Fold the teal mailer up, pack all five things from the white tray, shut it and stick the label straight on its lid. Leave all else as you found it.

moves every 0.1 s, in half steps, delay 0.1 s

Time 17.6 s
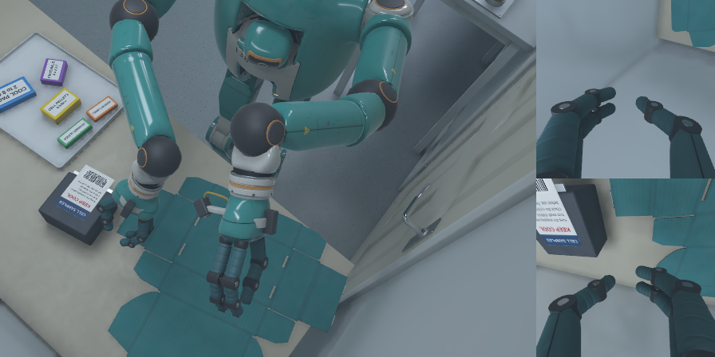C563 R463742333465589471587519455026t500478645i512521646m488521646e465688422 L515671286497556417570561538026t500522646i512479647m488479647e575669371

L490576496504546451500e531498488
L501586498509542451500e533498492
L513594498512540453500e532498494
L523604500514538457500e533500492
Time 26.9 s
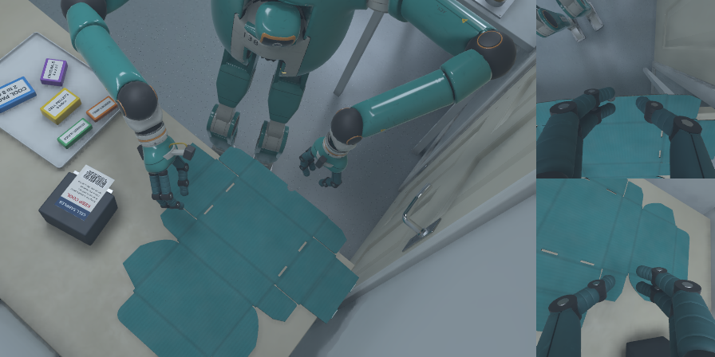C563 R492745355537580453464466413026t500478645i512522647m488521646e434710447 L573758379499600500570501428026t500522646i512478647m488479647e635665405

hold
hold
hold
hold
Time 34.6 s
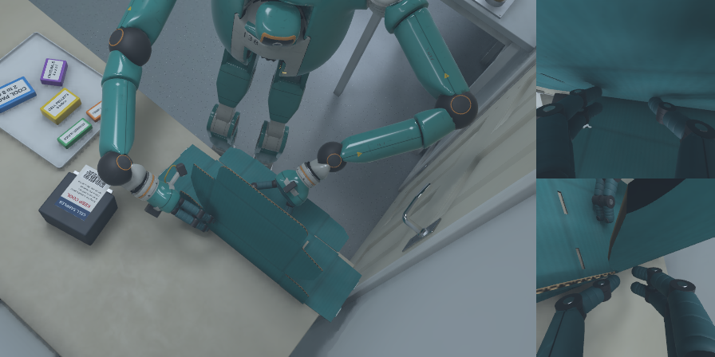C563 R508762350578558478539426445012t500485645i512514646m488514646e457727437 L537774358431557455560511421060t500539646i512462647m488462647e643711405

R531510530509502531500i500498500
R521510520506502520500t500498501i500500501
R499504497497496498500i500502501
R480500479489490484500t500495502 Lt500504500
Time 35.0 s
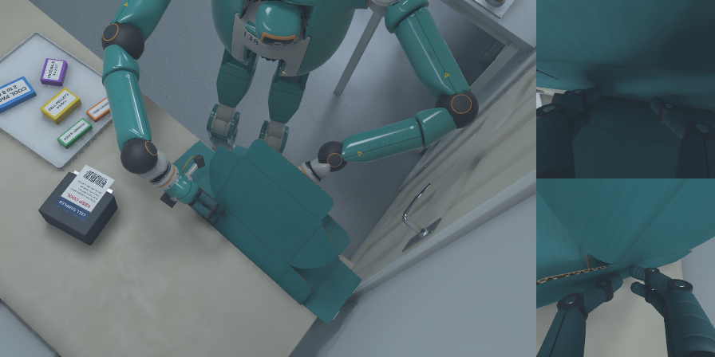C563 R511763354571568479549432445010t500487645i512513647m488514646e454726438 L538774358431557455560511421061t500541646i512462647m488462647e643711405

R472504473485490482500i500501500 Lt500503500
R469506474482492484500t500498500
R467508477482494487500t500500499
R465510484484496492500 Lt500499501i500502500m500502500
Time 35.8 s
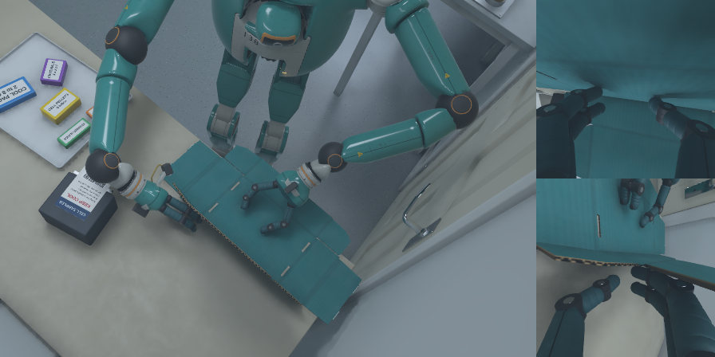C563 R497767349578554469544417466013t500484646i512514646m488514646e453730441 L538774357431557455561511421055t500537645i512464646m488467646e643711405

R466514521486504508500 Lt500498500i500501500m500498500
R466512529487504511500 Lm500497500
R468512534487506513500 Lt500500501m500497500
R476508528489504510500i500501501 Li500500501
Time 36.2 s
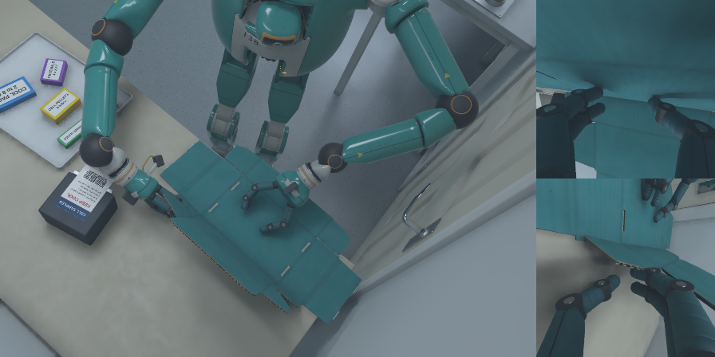C563 R489769355572557460550418473013t500484646i512514646m488514646e442736452 L538774357431557455560512421056t500537645i512464646m488465646e643711405

R489506514e478504521
Re490496505 Li500499500
R501502498500500500500 Lm500499500
Lt500501500
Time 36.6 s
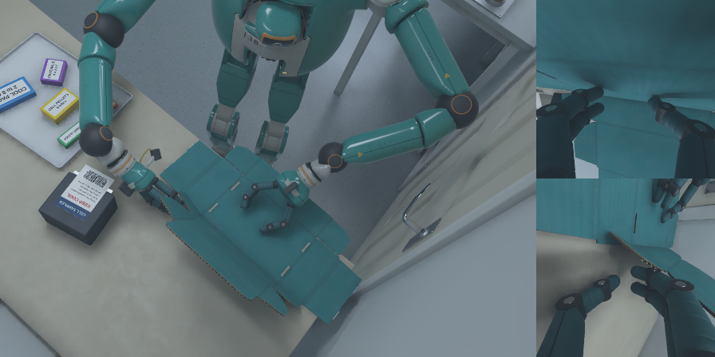C563 R488770357571557459551418474013t500484646i512514647m488514646e439737455 L538774357431557455561511421056t500537645i512464647m488464646e643711405

hold
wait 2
R499502497
hold
hold
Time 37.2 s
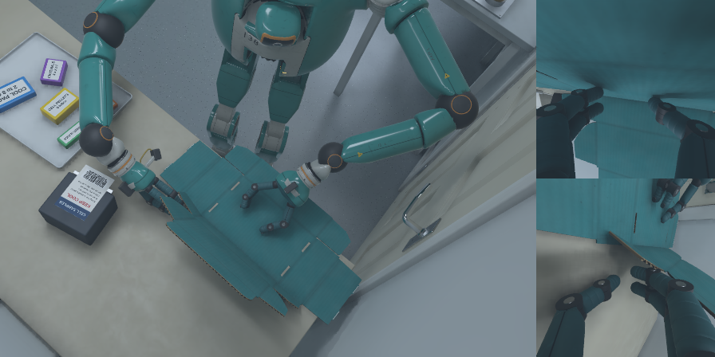C563 R488770357571557459551418474013t500484646i512514647m488514646e439737455 L538774357431557455560511421057t500538645i512464646m488464646e643711405

R511498513498506496500i500501500
R523496531494512494500
R528496538493514493500
R529494537493514493500
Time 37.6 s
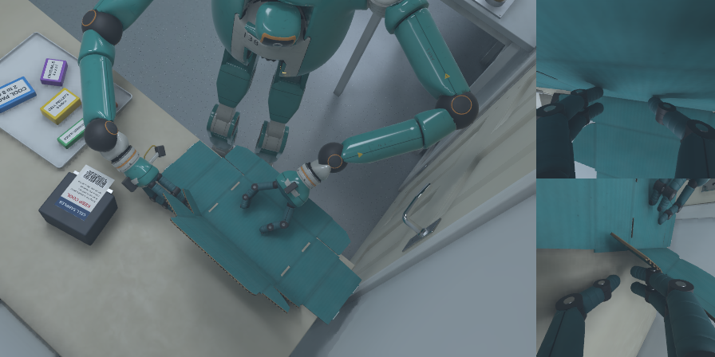C563 R491769361570554453547416474013t500484646i512514647m488514646e436741463 L538774357431557455560511421057t500537645i512464646m488464646e643711405

R533492530496514495500
R540492522498516496500
R544492513498520499500
R545492507502522501500
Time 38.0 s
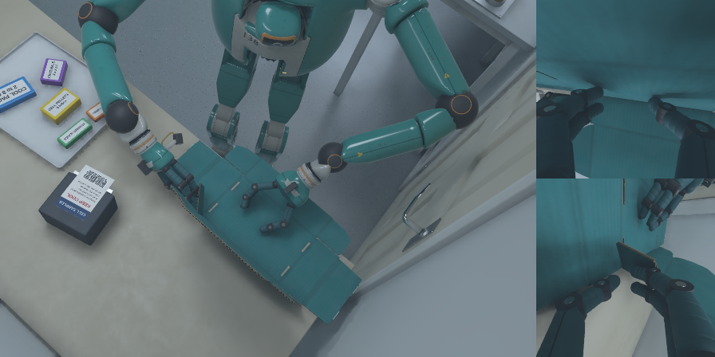C563 R499767367565550443541414471013t500484646i512514646m488514646e433743470 L538774357431557455560511421057t500538645i512464646m488464646e643711405

R547490496503522502500
R545490488502524504500
R540490477504526505500i500502501
R533490469506524506500
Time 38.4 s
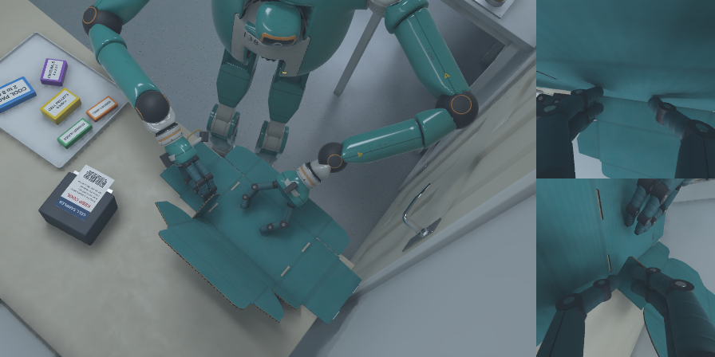C563 R508765366552553433538415462013t500484646i512514646m488514646e439747466 L538774357431557455560511421057t500538645i512464646m488464646e643711405

R527492463505524508500
R522498460505522508500
R517504457509518505500i500501500
R512508453509514505500i500499500m500501501
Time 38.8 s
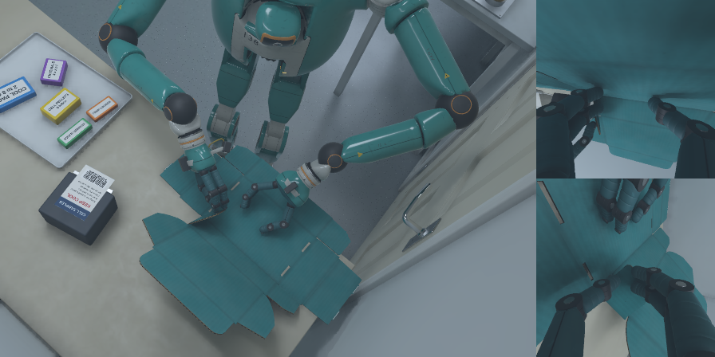C563 R514764358538558428535419453013t500484646i512516647m488513646e450748456 L538774357431557455560511421057t500538645i512464646m488464646e643711405

R505514454507510504500m500502501
R499518460m500501501
R496514476500500500500
R496506491
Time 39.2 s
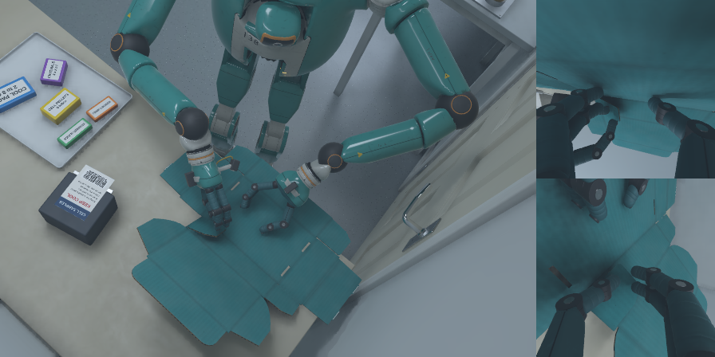C563 R515767349533562429533422447013t500484646i512515647m488515647e455746451 L538774357431557455560511421057t500538645i512464646m488464646e643711405

hold
hold
R528482515
R556468527504498500500 L502514501505500499500
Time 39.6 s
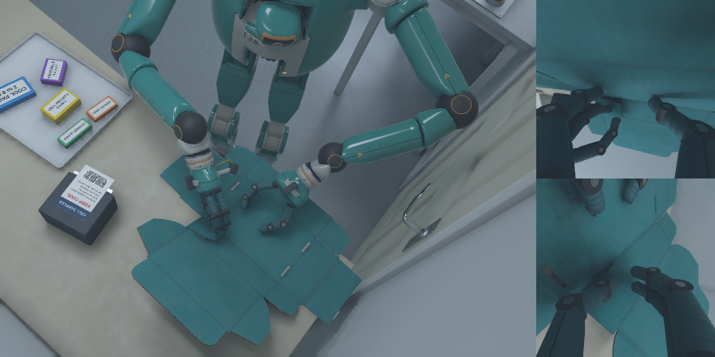C563 R515766349533562428533422448013t500485646i512515647m488515647e455746451 L538774357431557455560511421057t500538645i512464646m488464646e643711405

R553478521515494502500 L510494499510502492500
R535496507526490504500 L521474496514504485500
R521506501528490503500 L527468493513504482500i500499500m500499500
R513512498524490503500 L529480494514504478500e474400489
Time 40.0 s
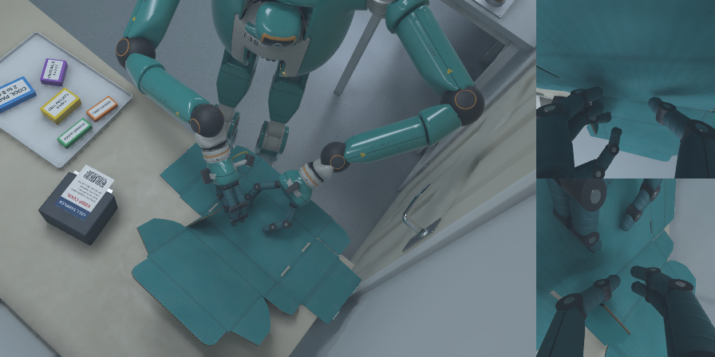C563 R525763353535571439538430440013t500485646i512515647m488515647e460741444 L541770357435564460560512421058t500538645i512463646m488464646e641695402

R508516498522492502500 L529490494514506478500e463404491
R508514495524492503500 L529488492514504478500e455406493
R508516495522492502500 L532488489516500477500e459420498
R505530499518494502500 L541488494522494476500e477446503
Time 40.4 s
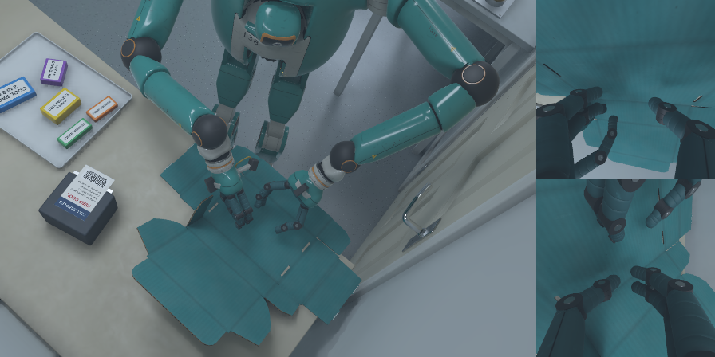C563 R527766352537581454543442431013t500485646i512515647m488515647e465735438 L548767355445577468559510420058t500538645i512463646m488463646e633676401

R504538500511496502500 L547486500527490474500e497472505
R503538499506496501500 L543494514532476482500e501482505
R501528498 L530500523529460494500e499478506
R500520500502500501500 L524506526528450501500
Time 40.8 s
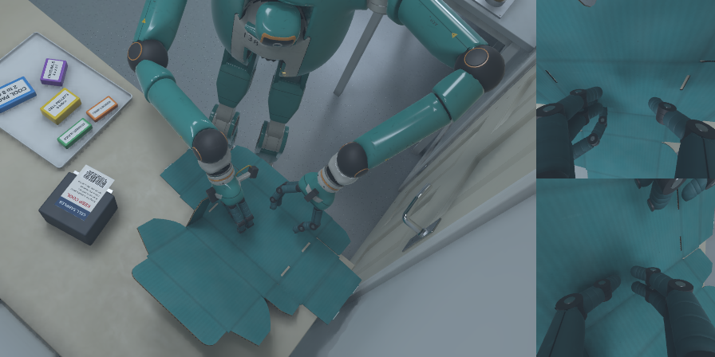C563 R528772352538584462546447429011t500487645i512515647m488515647e467735437 L558765356460589479572516432058t500538645i512463646m488463646e633670402

R499518502t500496502 L524512526527446502500
Rt500492503 L524508526526446504500
Rt500490504 L524506526526448504500
Rt500489504 L524508526526448504500e516500508
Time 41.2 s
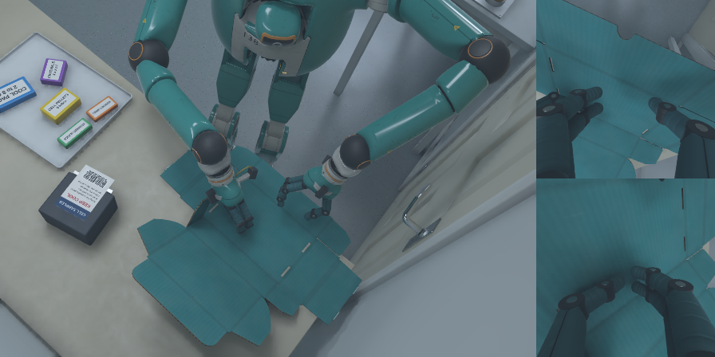C563 R528773353537585462547448429007t500491643i512515647m488515647e468735437 L563766363466592482591528470058t500538645i512463646m488463646e634667404

Rt500487505 L525508525526448504500
Rt500486505 L525506525527448502500
Rt500485505 L524506526526448504500
Rt500484506 L519514519520460505500e526516507
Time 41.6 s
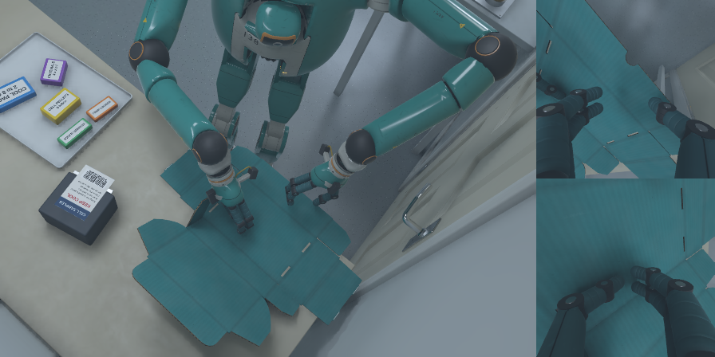C563 R528773352537585462547447429008t500490643i512515647m488515647e468735437 L568768369470595487594532514058t500538645i512463646m488463646e638666406

Rt500483506 L513526510510476506500e522526502
Rt500483506 L507540504502488508500e514528497
Rt500482506 L503546499497496512500e508528495
Rt500482506 L499538495496500514500e508526495
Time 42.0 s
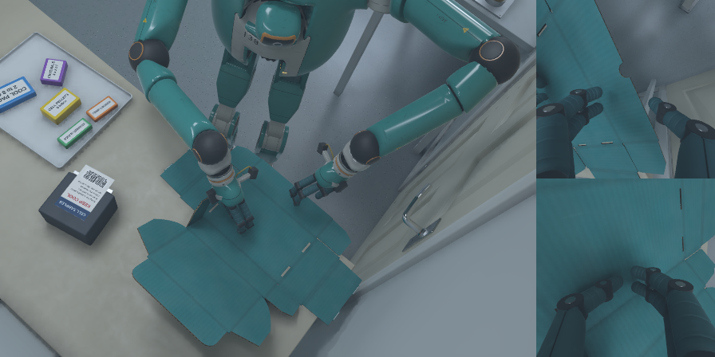C563 R528773352537584462547447429009t500489644i512515647m488515647e468735437 L571774371466593488588536531058t500538645i512463646m488463646e641673405

Rt500480506 L491512485495502516500
L488502481496500514500
Rt500479506 L487496478494500513500
Rt500479505 L492488483495496509500
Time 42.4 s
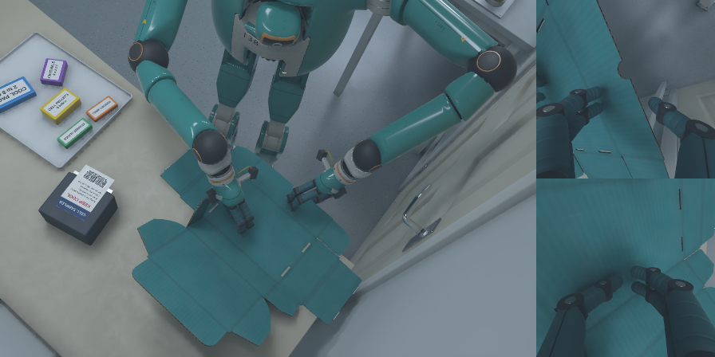C563 R528772352537584461547447429010t500487644i512515647m488515647e467735437 L569777369457589485584546530058t500538645i512463646m488463646e643677405

Rt500479505 L499476490498492503500
Rt500478505 L502468489500490500500
L499466486501488498500
L497464482502486497500
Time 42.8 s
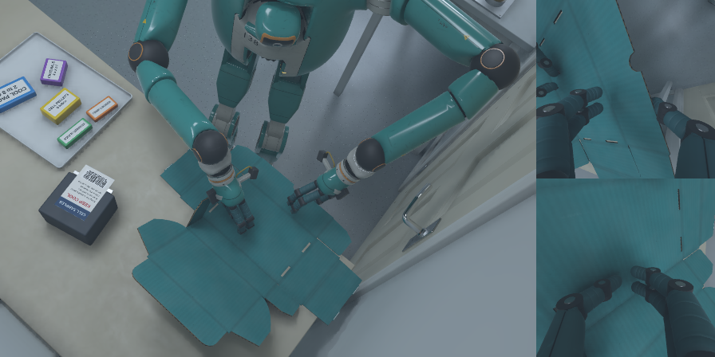C563 R528772352537584461547447429011t500486645i512515647m488515647e467735437 L569772366456588481581548534061t500540646i512463646m488463646e644673407

R498522503 L495462478502486497500e489474503
L491466473503484495500e476472497
L487470468505482491500t500496500e470478491
L484476465507482488500t500494500e460484485
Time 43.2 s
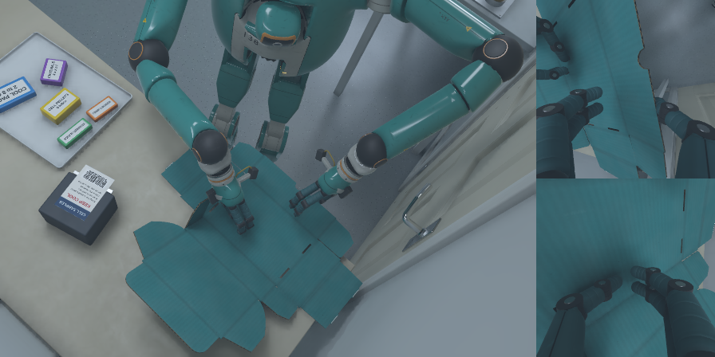C563 R528771351537584461546447429010t500488644i512515647m488515647e468734437 L568765362461590478577545545063t500543646i512463646m488463646e640668407

Rt500477506 L482478461509482485500t500492500
Rt500476506 L478480459510482483500
Rt500476506 L478488459513480482500t500491499
Rt500476506 L476494459514484481500t500491499
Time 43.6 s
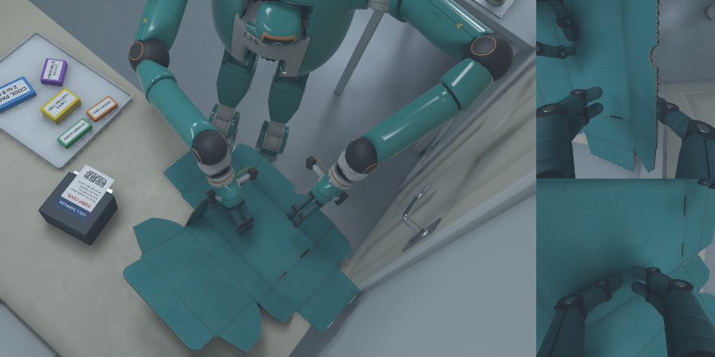C563 R528772351537584461547447429010t500488644i512515647m488515647e468735437 L565762354475595481574532559062t500542646i512463646m488463646e629667402

Rt500476506 L473498460514490481500t500491499
L471504463515496483500
L469508467515498483500t500492499
Rt500477505 L468516469514500485500
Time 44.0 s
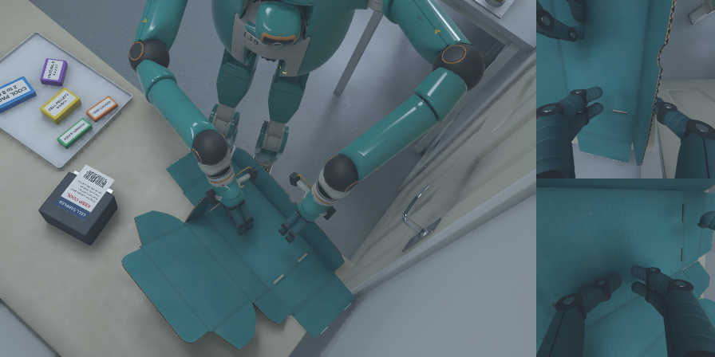C563 R528772352537584461547447429012t500486644i512515647m488515647e468735437 L561762346489599490573514567059t500539645i512463646m488463646e614672397

L469524470513500487500
Rt500478505 L473530472509500489500
L475532475506502494500
Rt500479505 L490518489501502498500t500494500
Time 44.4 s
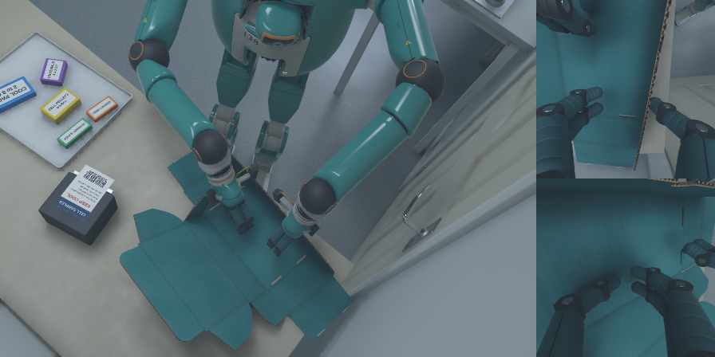C563 R528772352537584461547447429013t500485644i512515647m488515647e468735437 L555766341499600499573501568058t500537645i512463646m488463646e600682394

L507496507495500504500e522476502
Rt500479505 L517482518492500509500t500497500
Rt500480505 L520480521492500509500t500498500
L520482524491500511500t500499500
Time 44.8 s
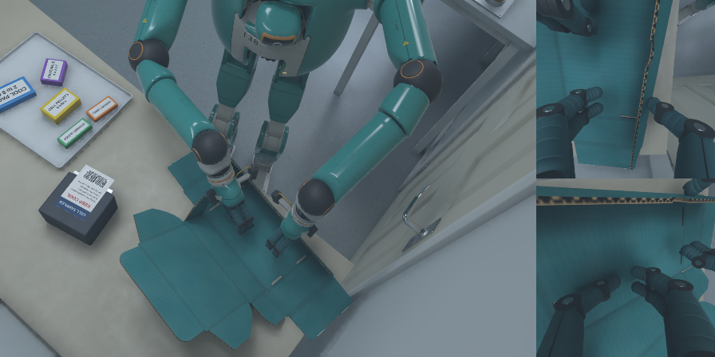C563 R528772352537584461547447429013t500485644i512515647m488515647e468735437 L557764343496600496573506568056t500535645i512463646m488463646e608676395

L523484528490500513500
L525492532491504511500t500500501
Rt500481505 L523498535491510511500t500501500
L521504539492514509500t500501500e550478519
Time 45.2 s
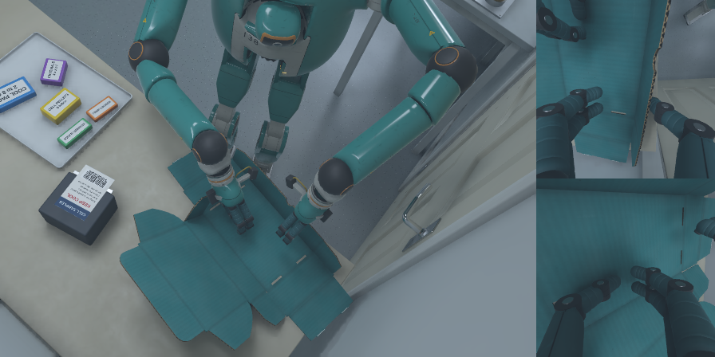C563 R528772352537584461547447429013t500485644i512515647m488515647e468735437 L562762349487599489574517565056t500536646i512463646m488463646e622669399

L520508540493518507500t500502500e545482518
L515508530496514507500t500502500e530492512
Rt500482506 Lt500502500e516500505
hold
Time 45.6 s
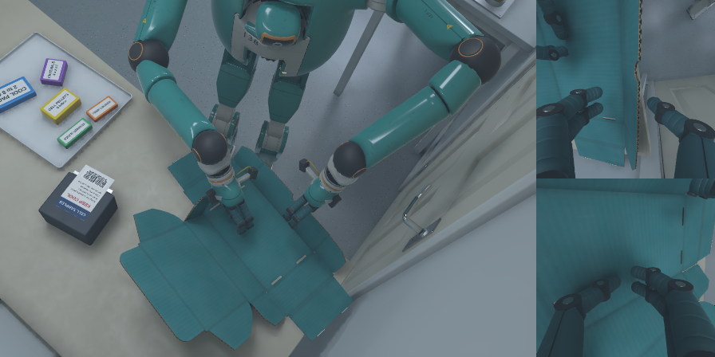C563 R528772352537584461547447429012t500485644i512515647m488515647e468735437 L565763356480597485579525556058t500538646i512463646m488463646e628666402

hold
Rt500482505
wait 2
L499502497
hold
L501502498
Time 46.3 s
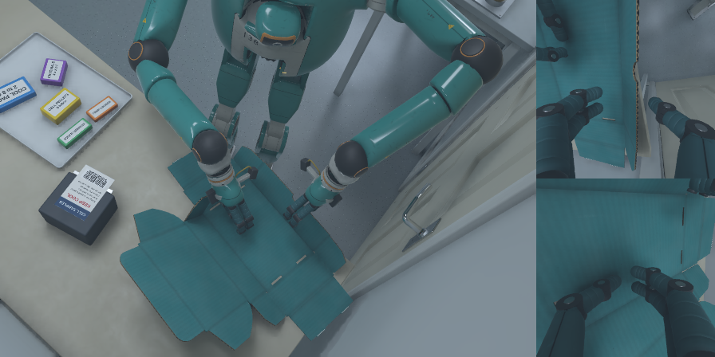C563 R528772352537584461547447429012t500486645i512515647m488515647e467735437 L565763356480597486579524556059t500538646i512463646m488463646e628667402

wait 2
Rt500483504 L503466499500502500500
L503434499499506497500
L491444492499516495500
L476476481498530492500
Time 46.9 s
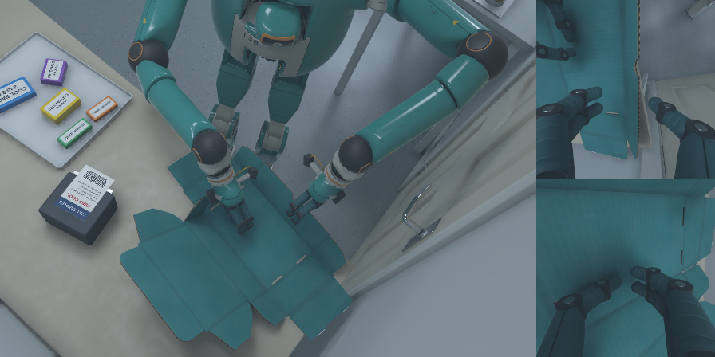C563 R528772352537584461547447429012t500486644i512515647m488515647e468735437 L565754356481597486581524553059t500538646i512463646m488463646e630663404

L464496466496544488500e451512480
R500514507 L458504458493552484500
R496484518497496501500 L453506457493554484500
R489452538492492502500t500483505 L453506457493556484500
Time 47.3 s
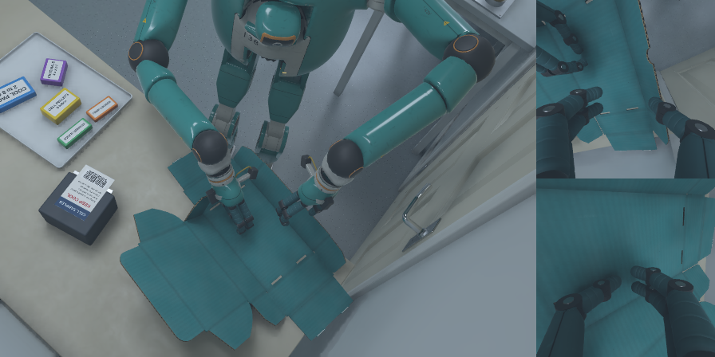C563 R528772353537584462547447429014t500483645i512515647m488515647e466735438 L557752349486598488596516521059t500538646i512463646m488463646e618668398

R479442562481486505500t500490503 L455506459493556484500
R474448585474480508500t500507499 L456514464492552486500e430530488
R471460597473478509500t500513497 L468544476495536490500e445536490
R471462597471478508500t500513497 L483570485497520493500e462546489
